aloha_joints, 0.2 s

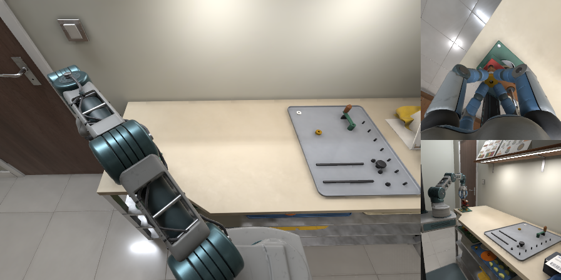R joints -86 46 50 47 -1 84 138, 463 494 165, 0 0 -100, -13 -99 0, 21, tips 0 -20 156, 20 0 156, 0 20 156, -20 0 156. Torso joints 588. Base. Head -3 52. Camera 15 160 734, 62 -3 -78, -5 -100 0
[-1.503, 0.809, 0.864, 0.818, -0.019, 1.461, 2.412, 0.13, 0.000, -0.020, 0.156, 0.020, 0.000, 0.156, 0.000, 0.020, 0.156, -0.020, 0.000, 0.156, 0.588, 0.000, 0.000, 0.000, -0.050, 0.899]

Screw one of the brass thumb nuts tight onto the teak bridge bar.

[-1.504, 0.813, 0.864, 0.821, -0.017, 1.457, 2.748, 0.04, 0.000, -0.012, 0.152, 0.009, -0.002, 0.151, 0.001, 0.008, 0.150, -0.009, -0.002, 0.150, 0.588, 0.000, 0.000, 0.000, -0.049, 0.900]
